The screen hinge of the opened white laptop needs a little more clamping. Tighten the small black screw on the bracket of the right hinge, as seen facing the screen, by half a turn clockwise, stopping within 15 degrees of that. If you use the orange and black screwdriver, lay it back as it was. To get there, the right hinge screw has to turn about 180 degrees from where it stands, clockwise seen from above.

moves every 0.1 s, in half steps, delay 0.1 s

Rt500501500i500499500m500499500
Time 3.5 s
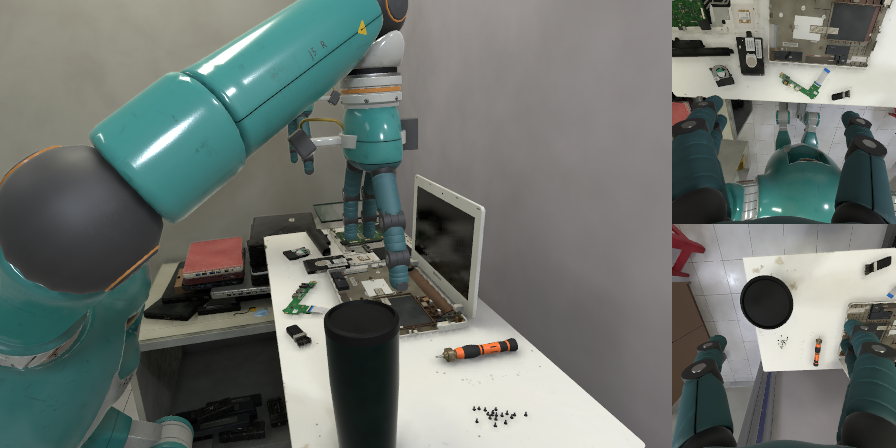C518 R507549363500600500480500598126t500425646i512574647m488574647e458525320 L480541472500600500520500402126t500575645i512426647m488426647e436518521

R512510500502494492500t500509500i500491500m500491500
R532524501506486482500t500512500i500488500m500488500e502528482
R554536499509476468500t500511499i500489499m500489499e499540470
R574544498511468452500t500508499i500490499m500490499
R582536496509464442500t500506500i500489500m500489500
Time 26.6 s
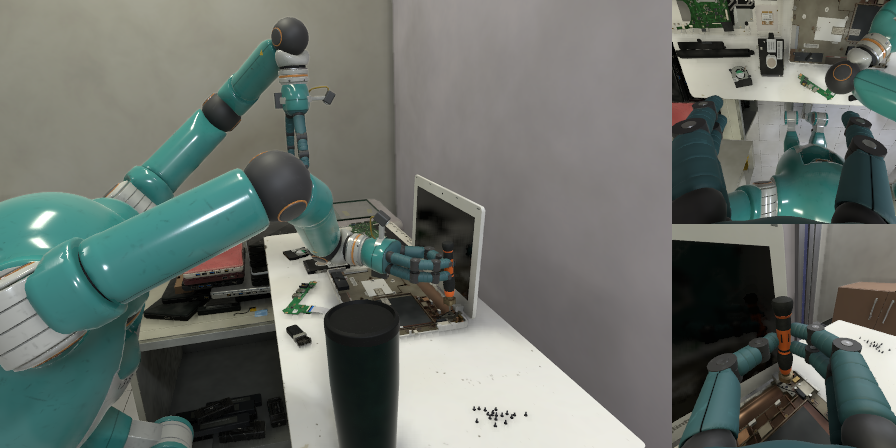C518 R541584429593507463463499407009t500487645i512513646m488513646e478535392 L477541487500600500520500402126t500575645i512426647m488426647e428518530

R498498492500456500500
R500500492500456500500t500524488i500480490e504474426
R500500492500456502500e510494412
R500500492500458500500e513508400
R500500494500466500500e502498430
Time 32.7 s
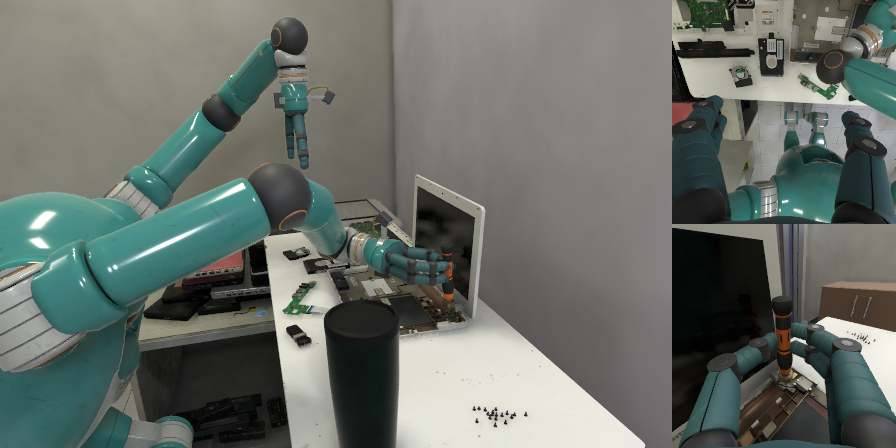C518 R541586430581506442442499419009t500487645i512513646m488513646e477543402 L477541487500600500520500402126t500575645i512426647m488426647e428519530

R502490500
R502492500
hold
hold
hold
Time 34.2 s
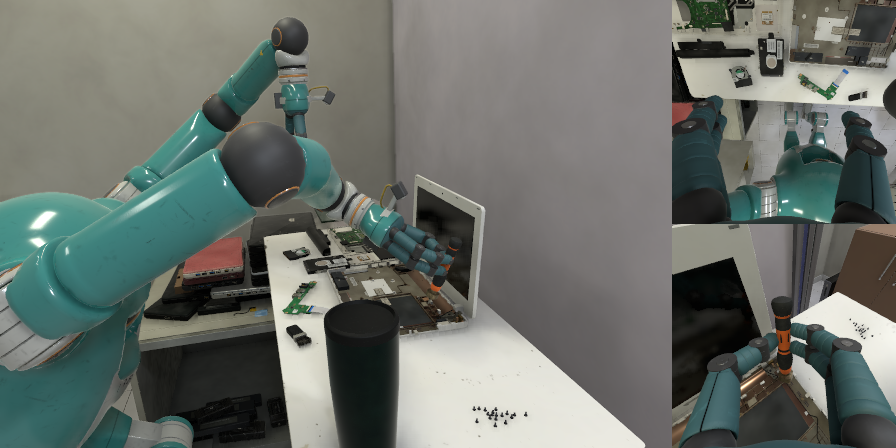C518 R539578421579552467463499407009t500487645i512513646m488513646e478526370 L477541487500600500520500402126t500575645i512426647m488426647e428519530

R505498470511484530500e508520420
R507502470509484530500e506526426
R509502470509482530500
R511504470509482530500
R513508470507484530500
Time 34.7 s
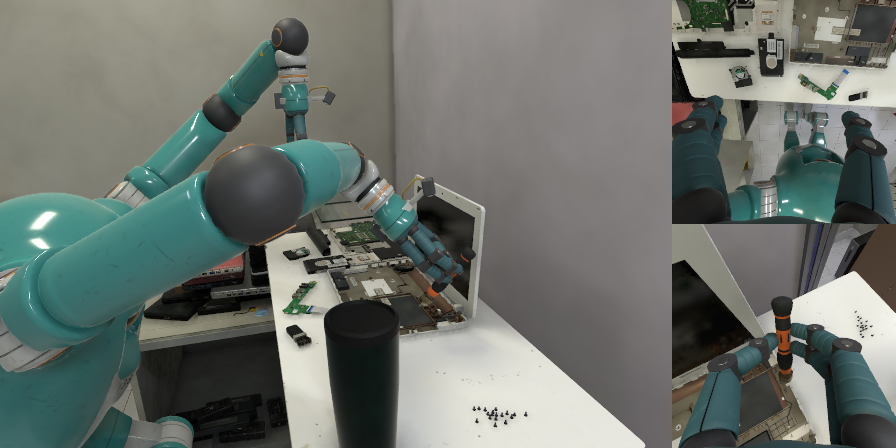C518 R540579413565575485479499402009t500487645i512513646m488513646e478531352 L477541487500600500520500402126t500575645i512426647m488426647e428519530

R513514472505484532500
R515518474503484532500
R515520474503484532500
R515524476503482532500
R517526476503482532500
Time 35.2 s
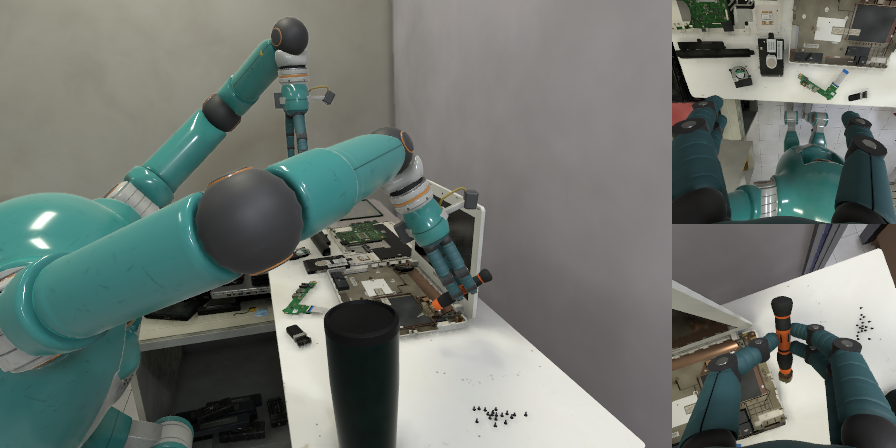C518 R544584406540591497495499400009t500487645i512513646m488513646e479536346 L477541487500600500520500402126t500575645i512426647m488426647e428519530

R519530478501484532500
R520534483499484532500
R520540487497482530500
R520544489497482530500
R520548493497484532500e520530573
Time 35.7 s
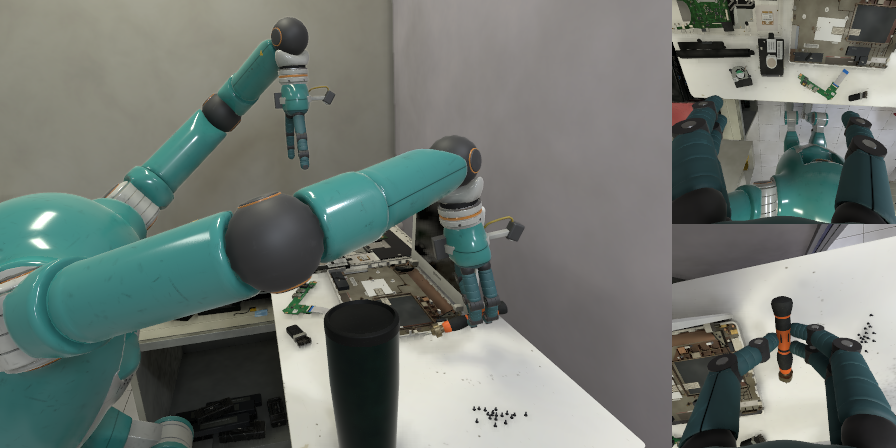C518 R548595402511599500511499401009t500487645i512513646m488513646e484544355 L477541487500600500520500402126t500575645i512426647m488426647e428519530

R522548495495484530500
R520542499495486522500
R514538498498490514500
R508522498
R504510498
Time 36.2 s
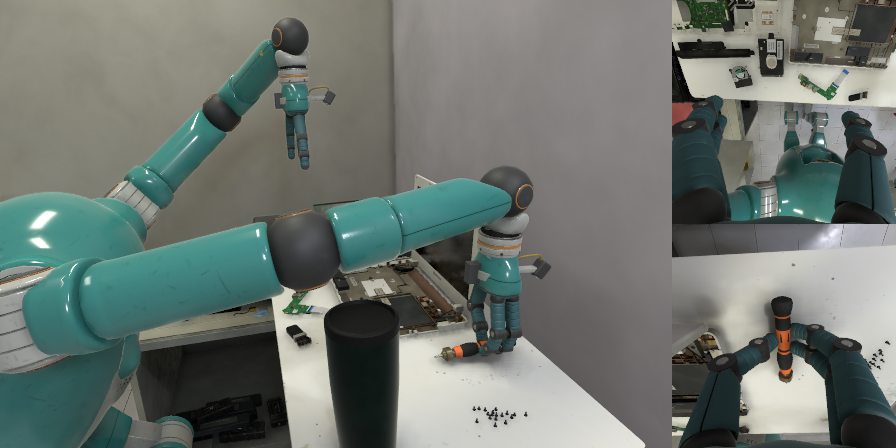C518 R552605401493600498521500402009t500487645i512513646m488513646e487553374 L477541487500600500520500402126t500575645i512426647m488426647e428519530

hold
hold
hold
Rt500513495i500490496m500490496
Rt500501500i500499500m500499500
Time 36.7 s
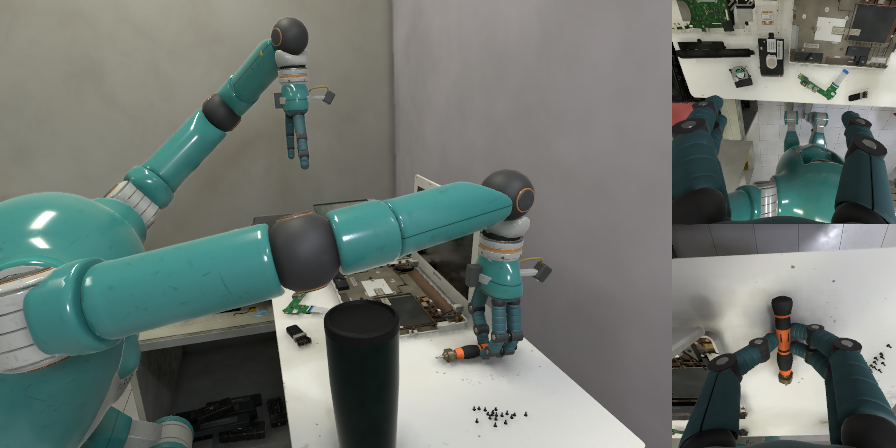C518 R552606401493600498521500402010t500486645i512513646m488513646e487553374 L477541487500600500520500402126t500575645i512426647m488426647e428519530

Rt500499500i500501500m500501500
Rt500498500i500503500m500503500
Rt500497499i500503499m500504499
R500500500500500502500t500492499i500508500m500509500
R500500500t500491499i500509500m500509500
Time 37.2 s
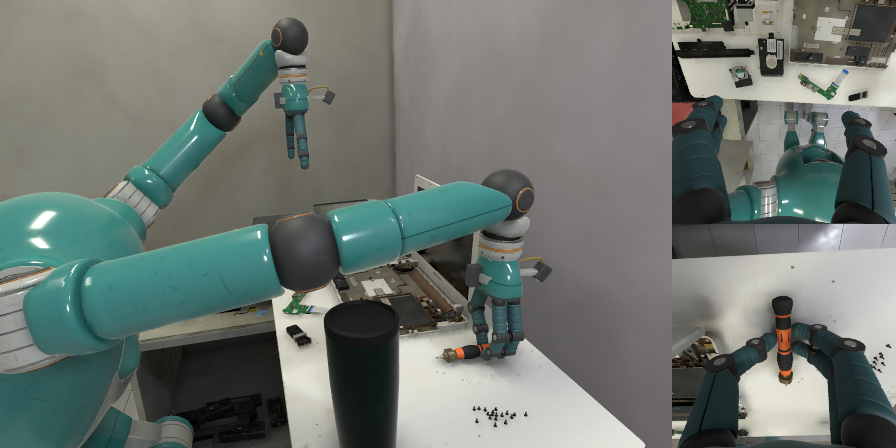C518 R552606401493600498521500402020t500481645i512518646m488518646e487553375 L477541487500600500520500402126t500575645i512426647m488426647e428519530

Rt500493500i500506501
hold
hold
R498490500i500501500
R494470500
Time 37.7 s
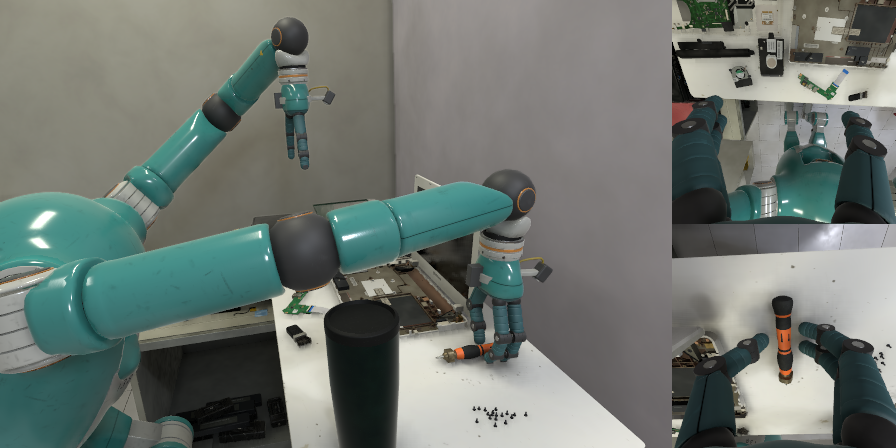C518 R552605401492600498521500402033t500474645i512524647m488524646e487553376 L477541487500600500520500402126t500575645i512426647m488426647e428519530

R488450500500500496500
R480438499502500490500
R474434497504500484500
R468438499505500478500
R464444501507500472500
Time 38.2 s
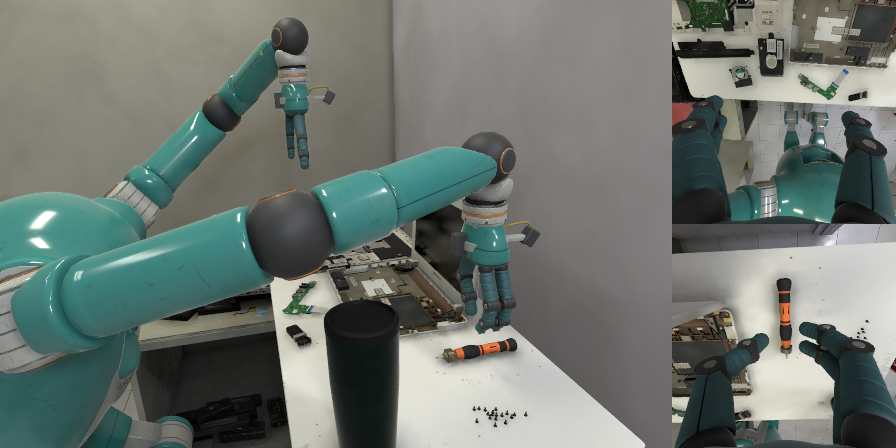C518 R546589401505600500521499402033t500474645i512525646m488524646e483541358 L477541487500600500520500402126t500575645i512426647m488426647e428519530

R460444501507500470500
R460446499507500470500
R468458501507500476500
R478468501504498484500e477480465
R488484502502498492500
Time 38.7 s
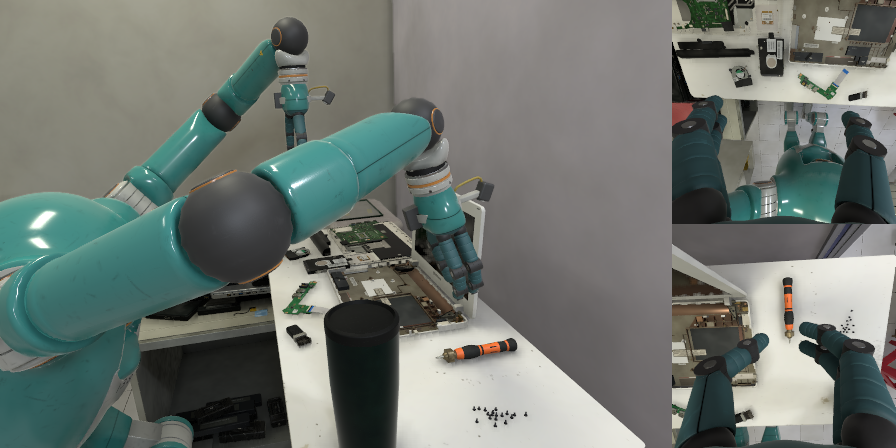C518 R538576401529596506521500402033t500474645i512525646m488524646e476533340 L477541487500600500520500402126t500575645i512426647m488426647e428519530

hold
hold
hold
R500500500
hold
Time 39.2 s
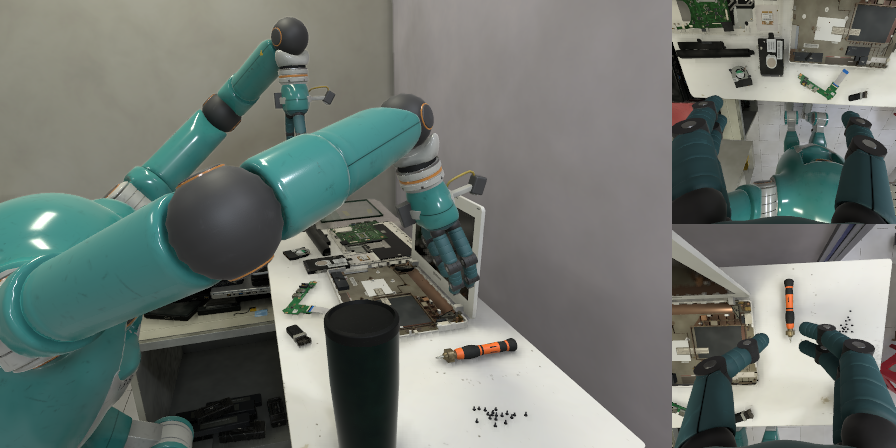C518 R538576401530595506521500402033t500474645i512525646m488524646e475533339 L477541487500600500520500402126t500575645i512426647m488426647e428519530

hold
hold
hold
hold
hold
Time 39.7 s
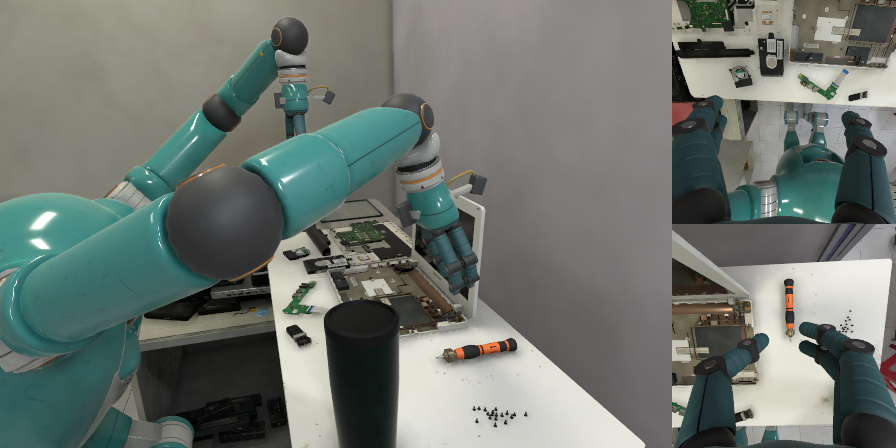C518 R538576401530595506521500402033t500474645i512525646m488524646e475533340 L477541487500600500520500402126t500575645i512426647m488426647e428519530

done
